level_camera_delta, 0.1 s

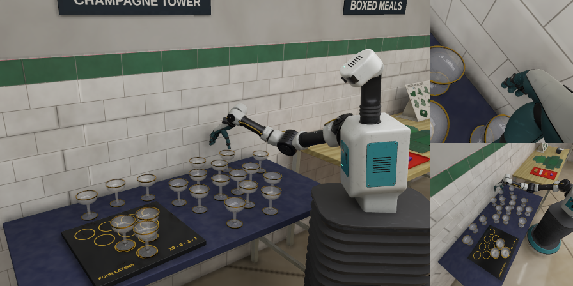R 27 661 1847, -1 100 0, -81 0 58, 96, tips 15 -11 123, 21 104 124, 4 105 125, -12 105 122, -28 103 102. Base. Camera 825, 0 33 94, 100 0 0

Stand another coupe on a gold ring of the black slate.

R500499499500500500500t500499500i500501500m500500500 B500493472
